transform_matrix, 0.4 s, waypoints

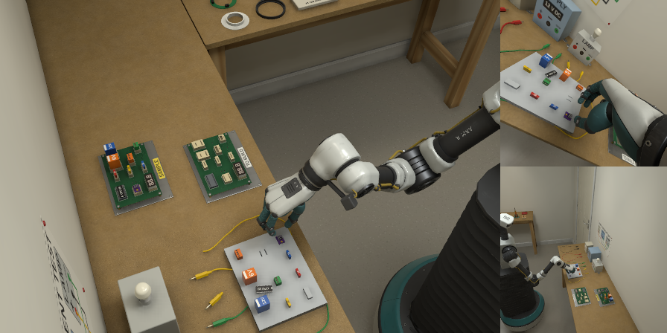R 553 -329 74, 12 -3 -99, 98 -18 12, 26, tips 15 26 125, 24 67 125, 6 67 125, -10 40 66, -22 39 60. Base. Camera 953 172 1140, -33 -51 -80, -84 55 -1
matrix: 0.184 0.976 0.118 0.553 0.983 -0.181 -0.033 -0.329 -0.011 0.122 -0.992 0.074; gripper: 0.026; thumb: 0.015 0.026 0.125; index: 0.024 0.067 0.125; middle: 0.006 0.067 0.125; ring: -0.010 0.040 0.066; little: -0.022 0.039 0.060
base: 0.000 0.000 0.000

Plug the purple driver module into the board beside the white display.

matrix: 0.184 0.980 0.074 0.552 0.983 -0.184 -0.017 -0.327 -0.003 0.075 -0.997 0.064; thumb: 0.015 0.026 0.124; middle: 0.005 0.068 0.125; little: -0.021 0.039 0.059
